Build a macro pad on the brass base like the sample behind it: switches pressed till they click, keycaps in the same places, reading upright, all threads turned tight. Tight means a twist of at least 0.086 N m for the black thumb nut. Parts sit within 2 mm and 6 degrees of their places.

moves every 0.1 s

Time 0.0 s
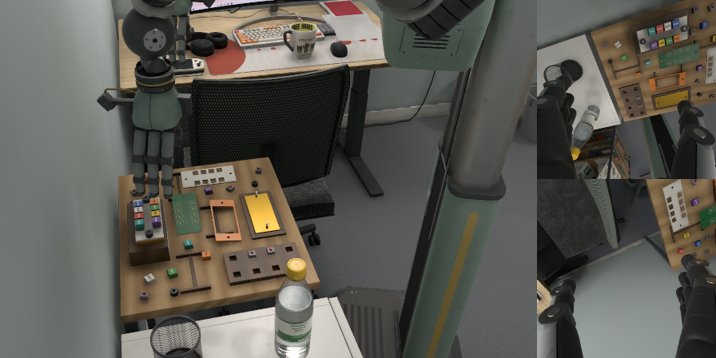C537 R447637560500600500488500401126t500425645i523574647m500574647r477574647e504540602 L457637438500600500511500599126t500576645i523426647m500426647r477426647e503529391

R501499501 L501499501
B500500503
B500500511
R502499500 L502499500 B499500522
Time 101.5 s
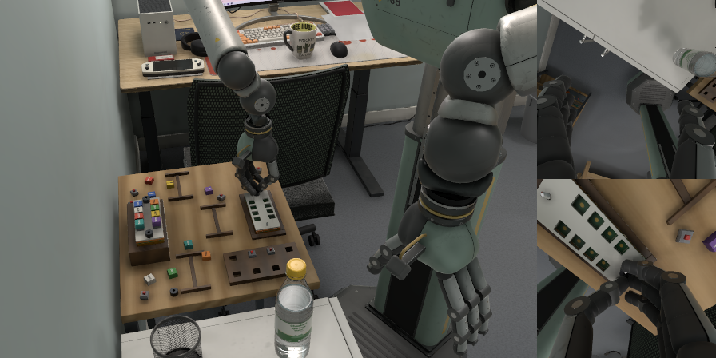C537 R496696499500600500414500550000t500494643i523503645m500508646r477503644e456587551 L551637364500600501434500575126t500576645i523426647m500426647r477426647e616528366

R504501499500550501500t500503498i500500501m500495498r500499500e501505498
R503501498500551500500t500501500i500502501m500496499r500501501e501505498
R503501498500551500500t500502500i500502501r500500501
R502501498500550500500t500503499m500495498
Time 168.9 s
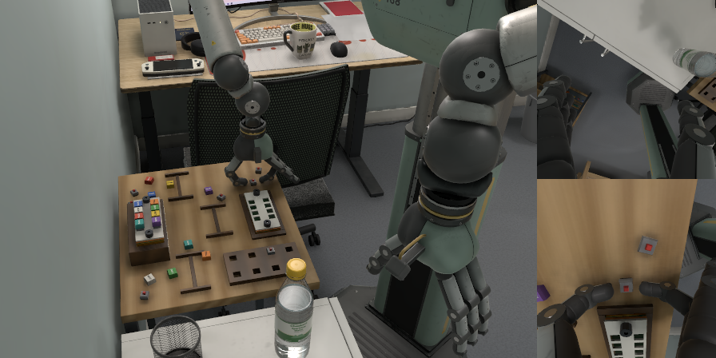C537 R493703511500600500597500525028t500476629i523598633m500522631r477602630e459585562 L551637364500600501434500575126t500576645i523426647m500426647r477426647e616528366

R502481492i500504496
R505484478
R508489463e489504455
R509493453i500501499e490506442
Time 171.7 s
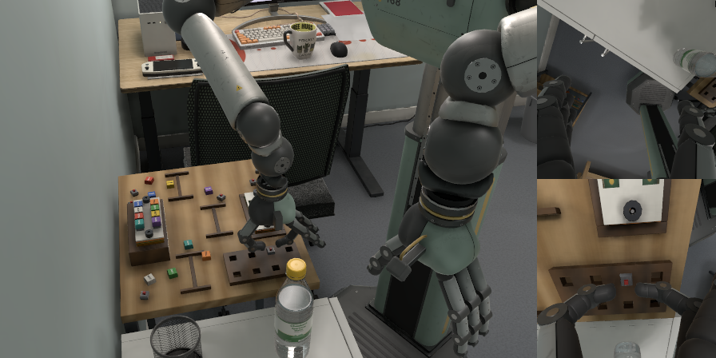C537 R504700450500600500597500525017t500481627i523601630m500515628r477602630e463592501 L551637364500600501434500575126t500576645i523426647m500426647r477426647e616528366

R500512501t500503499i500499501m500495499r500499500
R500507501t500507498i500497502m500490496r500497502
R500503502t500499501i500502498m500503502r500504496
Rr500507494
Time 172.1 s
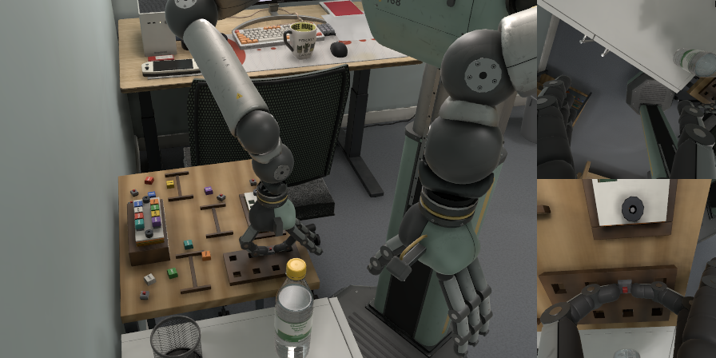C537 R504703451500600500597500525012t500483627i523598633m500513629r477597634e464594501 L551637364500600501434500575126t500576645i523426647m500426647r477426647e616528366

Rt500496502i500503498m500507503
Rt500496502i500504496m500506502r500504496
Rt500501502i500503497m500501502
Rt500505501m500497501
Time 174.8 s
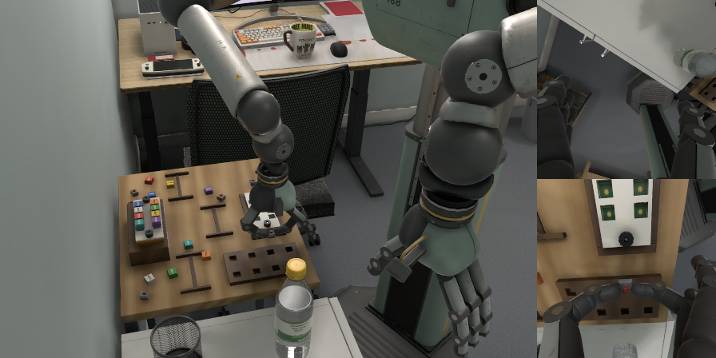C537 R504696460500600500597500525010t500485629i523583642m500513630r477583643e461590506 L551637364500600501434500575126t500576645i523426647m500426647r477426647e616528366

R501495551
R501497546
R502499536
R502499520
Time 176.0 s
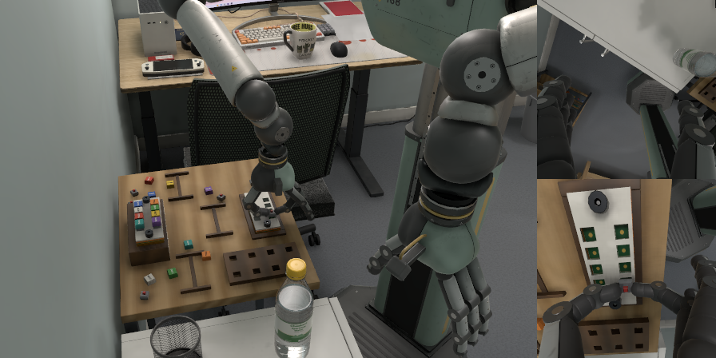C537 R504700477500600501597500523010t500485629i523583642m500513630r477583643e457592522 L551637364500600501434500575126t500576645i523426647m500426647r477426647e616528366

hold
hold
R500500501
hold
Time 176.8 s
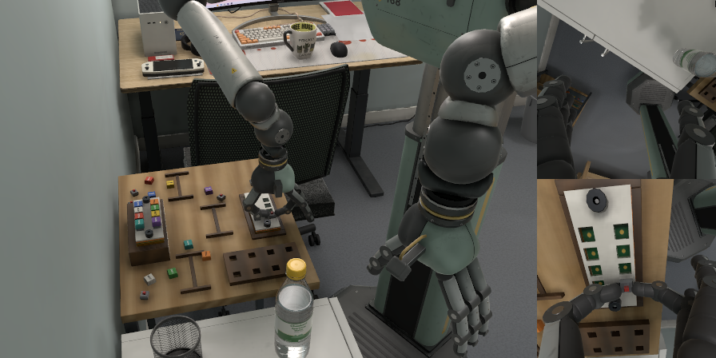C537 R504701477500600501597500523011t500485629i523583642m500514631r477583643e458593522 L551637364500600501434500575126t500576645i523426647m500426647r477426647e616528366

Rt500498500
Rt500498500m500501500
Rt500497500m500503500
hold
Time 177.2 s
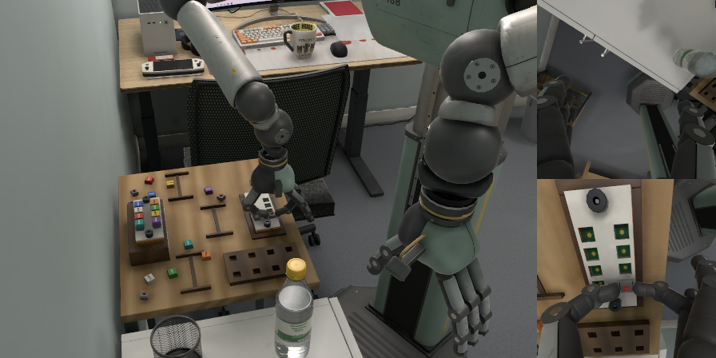C537 R504701477500600501597500523015t500483629i523583642m500516631r477583643e458593522 L551637364500600501434500575126t500576645i523426647m500426647r477426647e616528366

Ri500506497r500506497
Ri500513493r500512493
Ri500515490r500513491
Ri500512491r500512491
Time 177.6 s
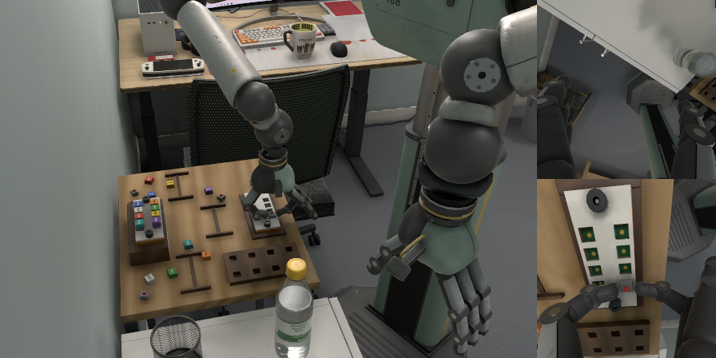C537 R504701477500600501597500523018t500482628i523596635m500517631r477594636e458593522 L551637364500600501434500575126t500576645i523426647m500426647r477426647e616528366

Ri500505496r500509493
Ri500503497r500507495
Rr500504497
R501498501i500505496
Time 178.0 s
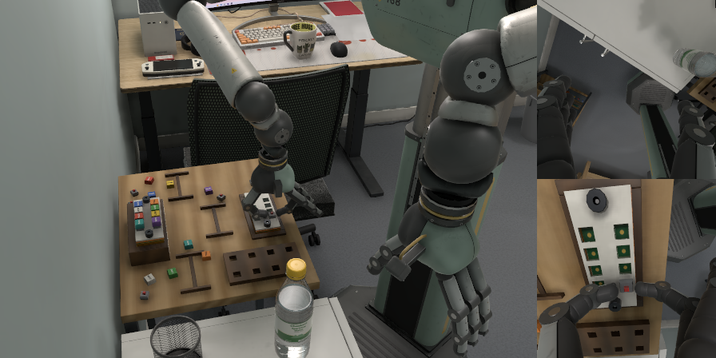C537 R504701477500600501597500523018t500482629i523598633m500517631r477602629e458593522 L551637364500600501434500575126t500576645i523426647m500426647r477426647e616528366

R501492501i500505496
R500484501e497489498
R500480501e496486498
R500480501
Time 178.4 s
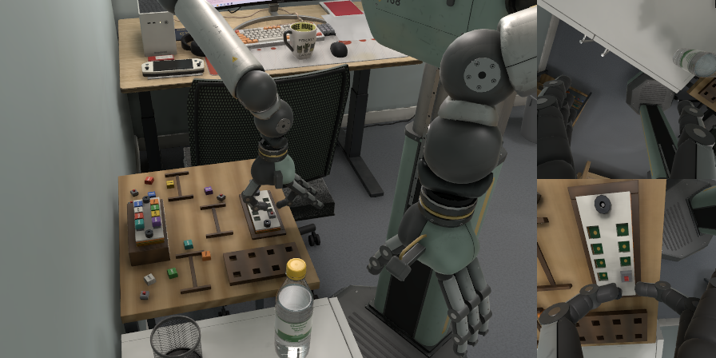C537 R504694477500600501597500523018t500482629i523603629m500517631r477602629e456589522 L551637364500600501434500575126t500576645i523426647m500426647r477426647e616528366

R501487501
hold
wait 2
Rt500497503m500502502
Rt500486512m500514511
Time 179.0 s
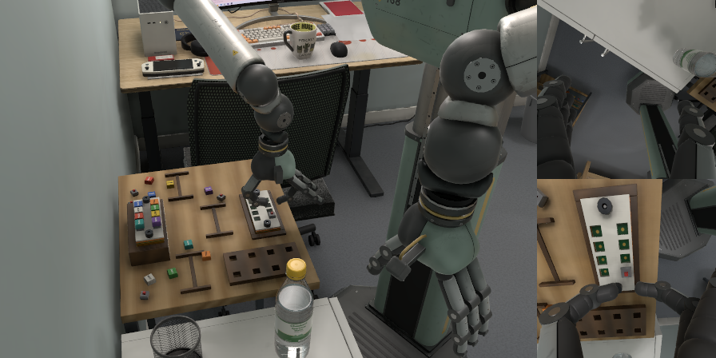C537 R504692477500600501597500523019t500481629i523603629m500517631r477602629e456587522 L551637364500600501434500575126t500576645i523426647m500426647r477426647e616528366

Rt500468518m500535517
Rt500454515m500544514
Rt500455506m500539506
Rt500471500m500527499
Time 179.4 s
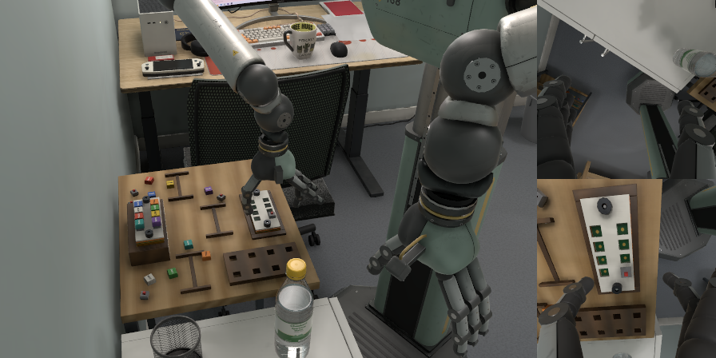C537 R504692477500600501597500523102t500441648i523603629m500560649r477602629e456587522 L551637364500600501434500575126t500576645i523426647m500426647r477426647e616528366

Rt500483497
Rt500493498
hold
R498499507t500502500m500497500
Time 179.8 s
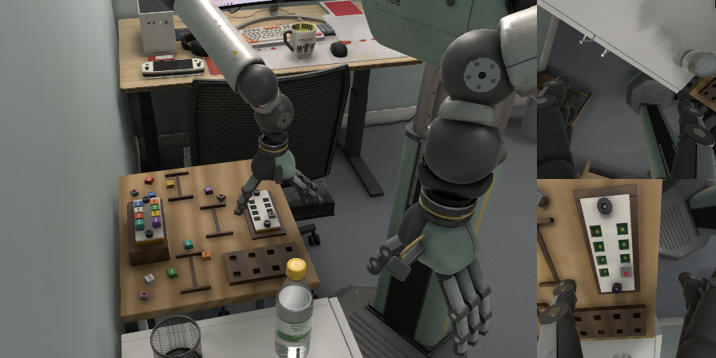C537 R504692477500600501597500523126t500425645i523603629m500574647r477602629e456587522 L551637364500600501434500575126t500576645i523426647m500426647r477426647e616528366

R495500518t500506500m500493500
R491501532499499500500t500509500m500490500
R487502545t500510499m500489499
R484502551t500509499m500489499
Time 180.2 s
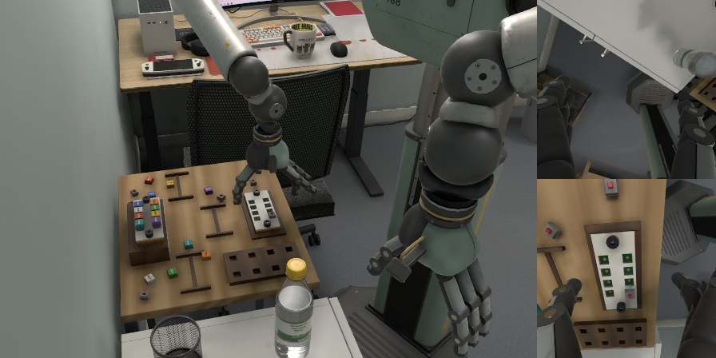C537 R500693489500600500597500524112t500434646i523603629m500563647r477602629e455586537 L551637364500600501434500575126t500576645i523426647m500426647r477426647e616528366

R484502553500499500500t500508499m500489500e504487562
R486501548t500506499m500490500
R488501539t500506499m500489500
R493501526t500507500m500489500
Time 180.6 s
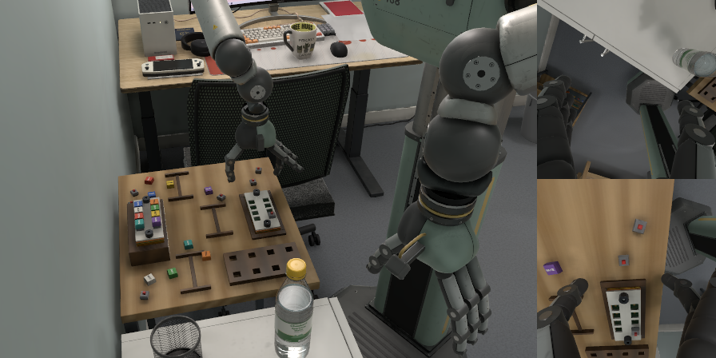C537 R494693510500600500597500525091t500442645i523603629m500550647r477602629e458581562 L551637364500600501434500575126t500576645i523426647m500426647r477426647e616528366

R497500512t500508500m500488500
Rt500509500m500488500
Rt500509500m500488500
Rt500509500m500488500
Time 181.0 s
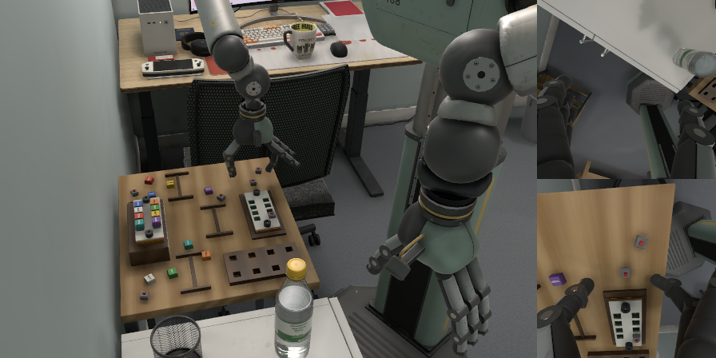C537 R493694512500600500597500525068t500450645i523603629m500536647r477602629e459580566 L551637364500600501434500575126t500576645i523426647m500426647r477426647e616528366

Rt500509500m500488500
Rt500509500m500488500
R501499500t500509500m500495500
Rt500510500m500495500
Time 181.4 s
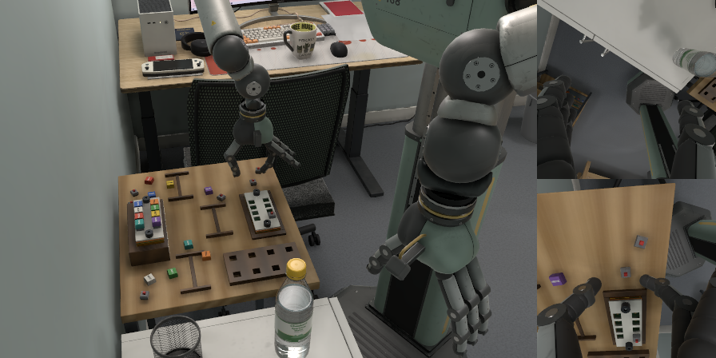C537 R493693512500600500597500525046t500460645i523603629m500524647r477602629e459580565 L551637364500600501434500575126t500576645i523426647m500426647r477426647e616528366

Rt500511500
R501500500t500512500
Rt500512500
Rt500507498i500499501m500488496r500499501
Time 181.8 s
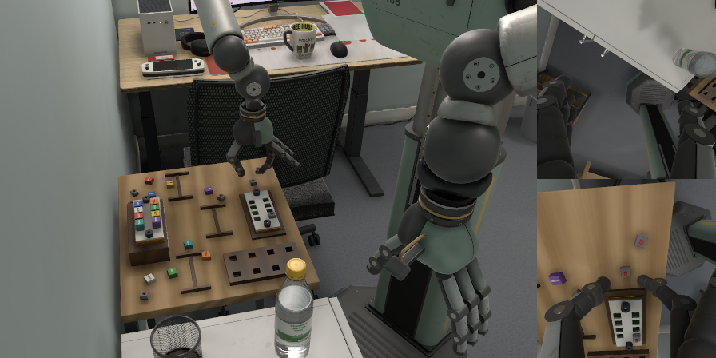C537 R493694512500600500597500525032t500472645i523603629m500521647r477602629e459580565 L551637364500600501434500575126t500576645i523426647m500426647r477426647e616528366

Rt500501500i500500499m500499500r500500499
Rt500502500m500502501
Rt500505499i500500499m500497499r500500499
Rt500514496i500499501m500483493r500499501
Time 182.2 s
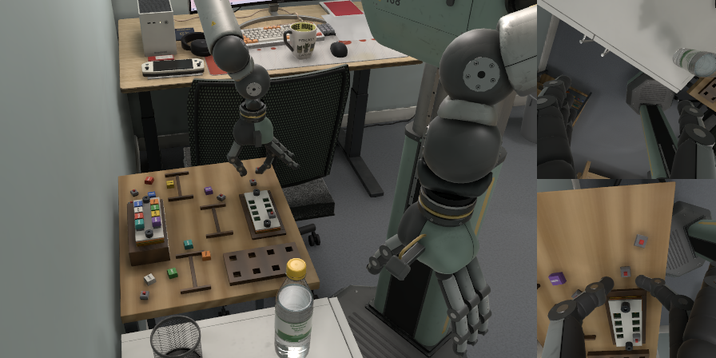C537 R493694512500600500597500525025t500476645i523599632m500518646r477599632e459580565 L551637364500600501434500575126t500576645i523426647m500426647r477426647e616528366

Rt500502500i500504496m500503500r500504496
Ri500504496r500504496
Rt500495502m500512504
Ri500502498r500502498
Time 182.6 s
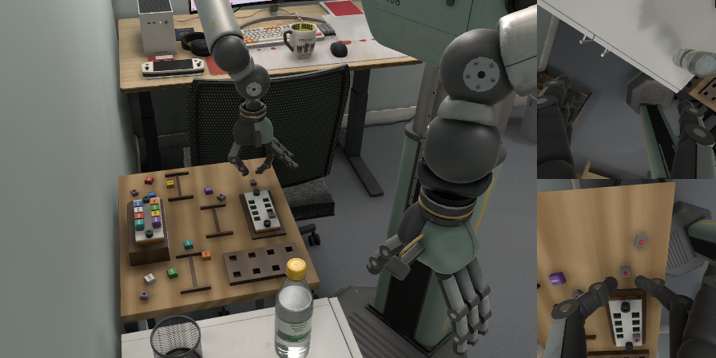C537 R493694512500600500597500525023t500479644i523599633m500519646r477598633e459580565 L551637364500600501434500575126t500576645i523426647m500426647r477426647e616528366

R501500500
R501507500499500500500i500502498r500502498
R501514499r500505496
R501515500
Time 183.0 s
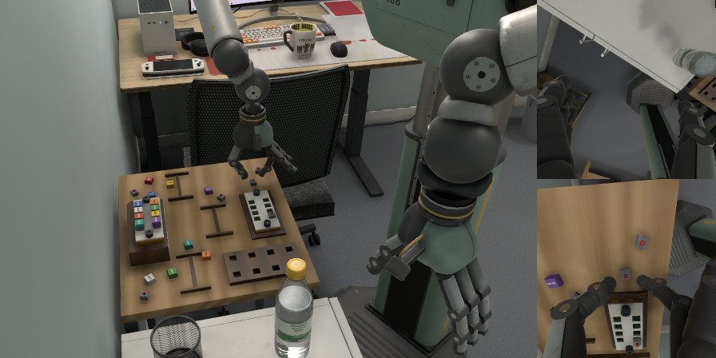C537 R493697512500600500597500525025t500478645i523597634m500521646r477597634e459582565 L551637364500600501434500575126t500576645i523426647m500426647r477426647e616528366

R500513500i500502498
R501509500
R501505500i500503497r500502498
R501502500i500505496
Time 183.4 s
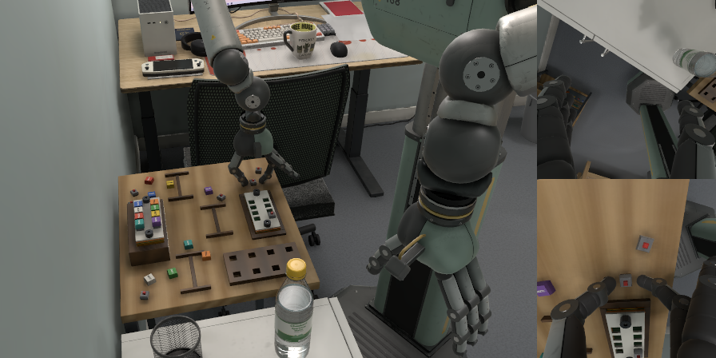C537 R493701512500600500597500525025t500478645i523595636m500521646r477601630e459584563 L551637364500600501434500575126t500576645i523426647m500426647r477426647e616528366

hold
Ri500504496r500502498
Ri500504496r500503497
Rt500501500i500504496m500499500r500502498
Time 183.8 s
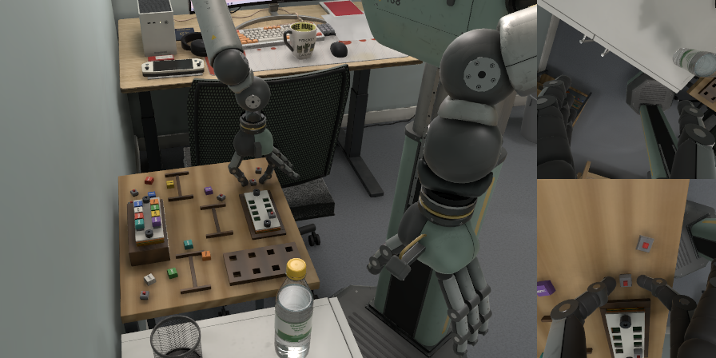C537 R493701512500600500597500525025t500478645i523599632m500521646r477601631e459584563 L551637364500600501434500575126t500576645i523426647m500426647r477426647e616528366

R501499501t500504500m500496500
R501497501
Rt500504500m500496500
Rt500504500m500496500
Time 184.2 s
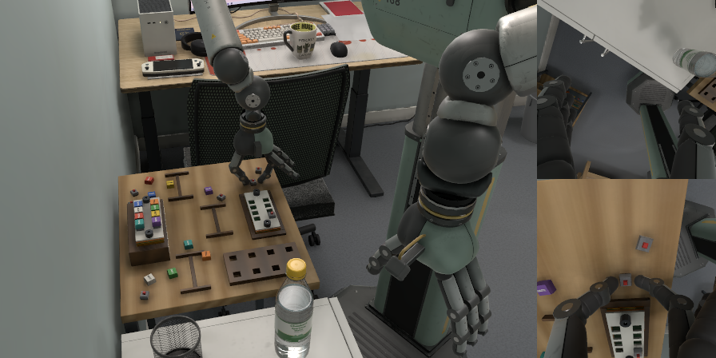C537 R493700512500600500597500525018t500481645i523602629m500517646r477600632e459584564 L551637364500600501434500575126t500576645i523426647m500426647r477426647e616528366

Rt500504500m500496500
Rt500504500m500496500
Rt500504500m500496500
Rt500499500m500499500
Rt500502499i500498502m500495498r500502498
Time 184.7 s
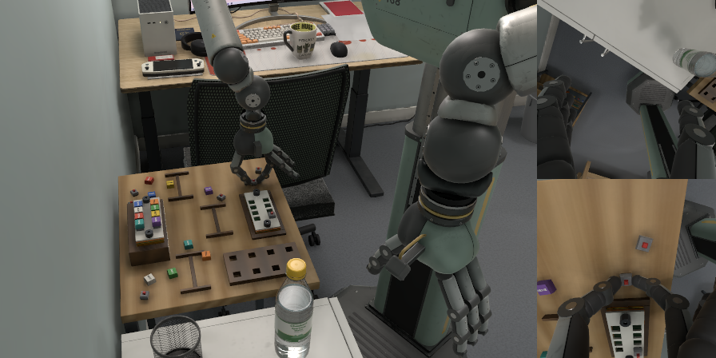C537 R493700512500600500597500525012t500484645i523602629m500514647r477600632e459584564 L551637364500600501434500575126t500576645i523426647m500426647r477426647e616528366

Rt500504498i500495504m500492496r500498502
Ri500494505m500493497r500496504
Rt500506498i500494505m500493498r500495504
R500498501i500494505m500494498r500495504
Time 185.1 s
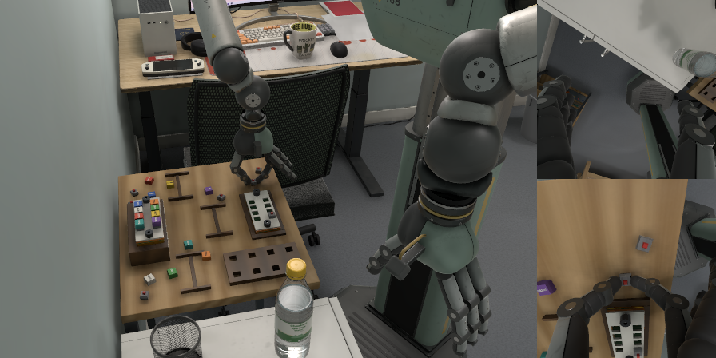C537 R493700512500600500597500525010t500485644i523596634m500512646r477594636e459584564 L551637364500600501434500575126t500576645i523426647m500426647r477426647e616528366

R500490501i500493505
R501481499i500493504r500498501
R505476491500501500500t500504499i500493504e494490490
R508475480i500493504
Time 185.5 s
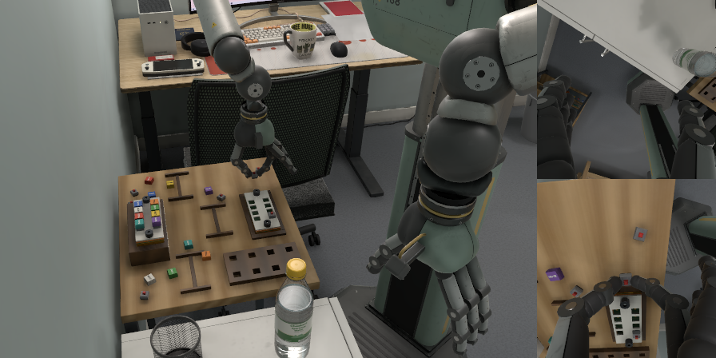C537 R494692509500600499597500524010t500485644i523588639m500512646r477591638e458581564 L551637364500600500434500575126t500576645i523426647m500426647r477426647e616528366

R512478468r500496502
R515484460t500505498i500495503r500495503
R517496457r500494503
R516505457501501500500r500495503
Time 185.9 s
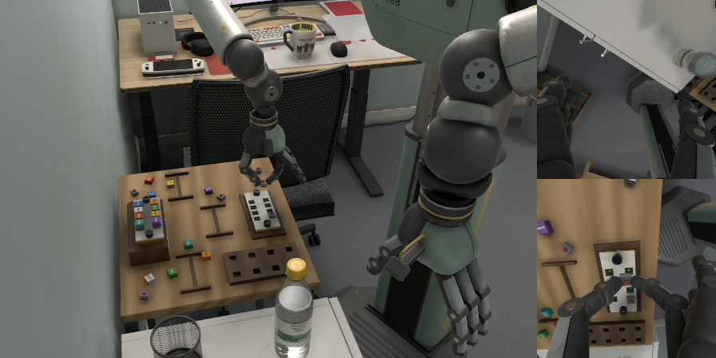C537 R500688492500600500597500524010t500485644i523583642m500512646r477586641e454582543 L551637364500600501434500575126t500576645i523426647m500426647r477426647e616528366

R514510465
R511511475m500493498r500497502
R506507487
hold
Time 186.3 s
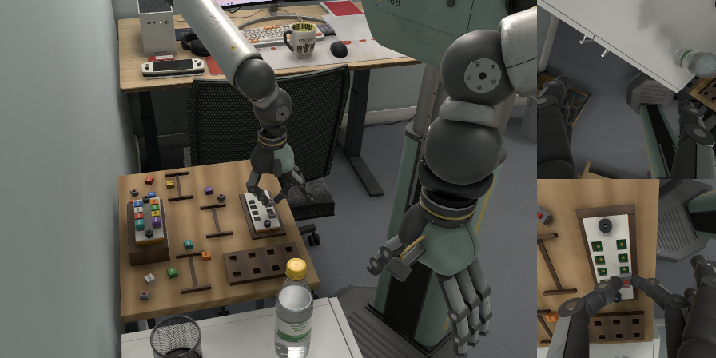C537 R504692482500600500597499523010t500485644i523583643m500513646r477583643e455587527 L551637364500600501434500575126t500576645i523426647m500426647r477426647e616528366

hold
hold
hold
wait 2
R499500501
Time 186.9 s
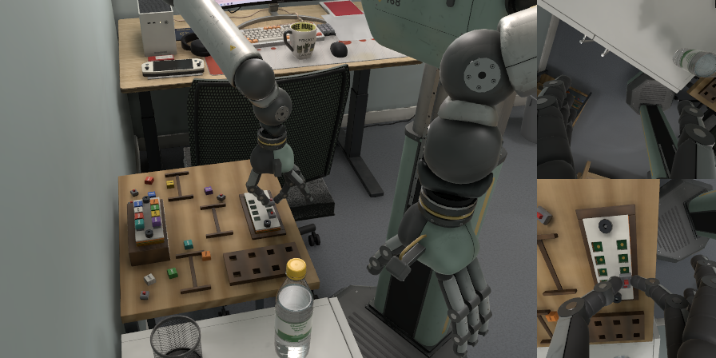C537 R504692482501600500597499523010t500485644i523583643m500513646r477582643e455587528 L551637364500600501434500575126t500576645i523426647m500426647r477426647e616528366

hold
hold
hold
R500507500500500501500e500501496
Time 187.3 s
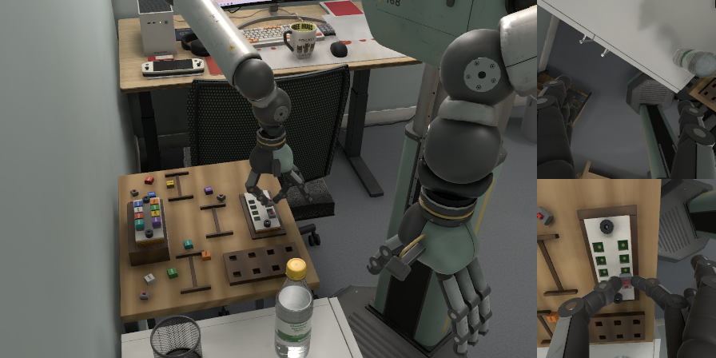C537 R503692482501600500597499523010t500485644i523583643m500513646r477582643e455587528 L551637364500600501434500575126t500576645i523426647m500426647r477426647e616528366

R500513500
R500512500
R500508501
R500504501499500500500
